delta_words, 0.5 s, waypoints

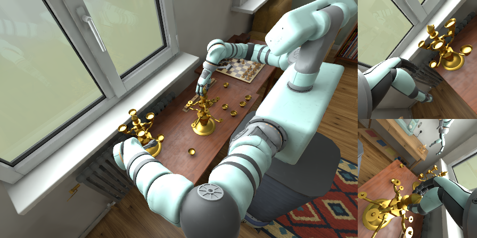R 59 608 633, 1 100 1, -74 1 -67, 25, tips 12 20 105, 20 57 105, 5 57 105. L -249 595 288, 1 100 0, 76 0 -65, 70, tips 12 2 105, 20 -80 105, 5 -80 105. Base. Camera 909, -9 79 61, 99 11 0

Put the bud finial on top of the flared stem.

R left 1 down 1 away 1 cw 9 close 14t502516495i499492498m500492497 L left 1 tipaway 0 open 1t500501500i500500500m500500500 B500500499
